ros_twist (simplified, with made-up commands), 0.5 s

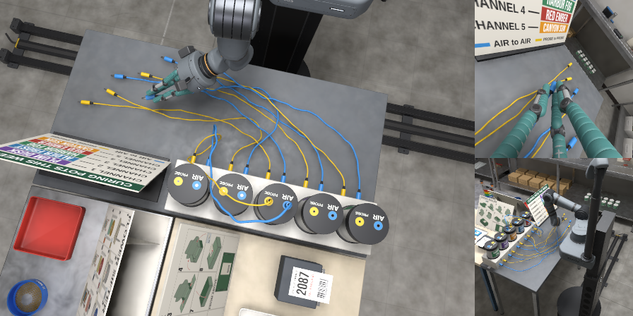R 426 -358 101, 31 -76 -58, 8 -58 81, 17. Base. Camera 769 -69 1058, -20 -1 -98, -19 98 3

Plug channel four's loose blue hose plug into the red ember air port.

twist: {linear: {x: 0.050, y: 0.057, z: 0.157}, angular: {x: 0.56, y: -0.16, z: -0.40}}
gripper: {position: 0.000}
cmd_vel: {linear: {x: 0.000, y: 0.000}, angular: {z: 0.000}}
